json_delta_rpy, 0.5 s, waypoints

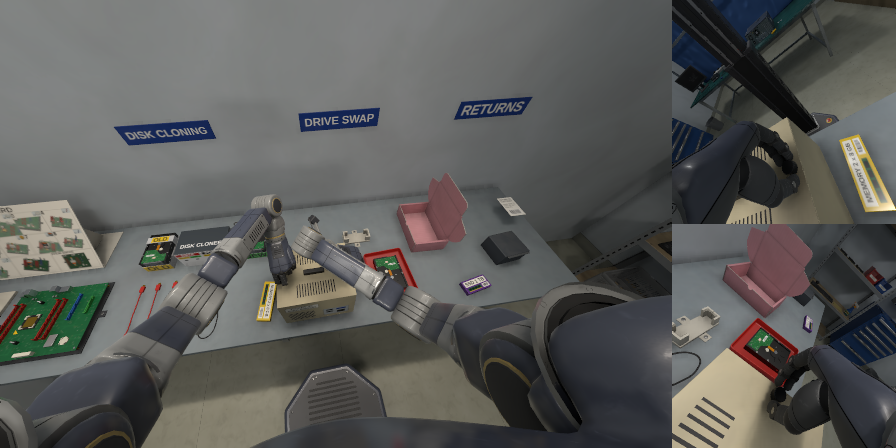R 450 -110 995, 0 0 -100, 6 -100 0, 21, tips 19 28 124, 24 63 125, 7 66 124, -10 43 56, -22 42 51. L 455 107 994, 0 0 -100, 99 12 0, 19, tips 19 -31 124, 24 -65 125, 6 -66 124, -10 -43 56, -22 -42 51. Base. Head -10 52. Camera 109 -13 1679, 60 -11 -79, -17 -98 0

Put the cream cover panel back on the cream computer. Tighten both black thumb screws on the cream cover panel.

{"right": {"position": {"x": -1.3, "y": -0.5, "z": -0.8}, "rotation": {"roll": 0.1, "pitch": 0.2, "yaw": 44.7}, "grip": 0.20, "thumb": {"thumb_x": -2.0, "thumb_y": 2.0, "thumb_z": 0.0}, "index": {"index_x": 0.0, "index_y": 0.2, "index_z": 0.0}, "middle": {"middle_x": -0.3, "middle_y": 0.4, "middle_z": 0.0}, "ring": {"ring_x": -0.2, "ring_y": 0.2, "ring_z": -0.2}, "little": {"little_x": 0.3, "little_y": 0.0, "little_z": -0.1}}, "left": {"position": {"x": -1.0, "y": 0.4, "z": -0.6}, "rotation": {"roll": -0.1, "pitch": -0.4, "yaw": 44.6}, "thumb": {"thumb_x": -0.8, "thumb_y": 0.2, "thumb_z": 0.1}, "index": {"index_x": 0.9, "index_y": 0.1, "index_z": -0.1}, "middle": {"middle_x": 0.0, "middle_y": 0.5, "middle_z": 0.5}, "ring": {"ring_x": -0.4, "ring_y": 0.6, "ring_z": 0.3}, "little": {"little_x": 0.4, "little_y": 0.0, "little_z": -0.1}}, "base": {"forward": 0.2, "left": 0.2, "turn_left": 0.0}, "head": {"pan": 0.1, "tilt": 0.0}}
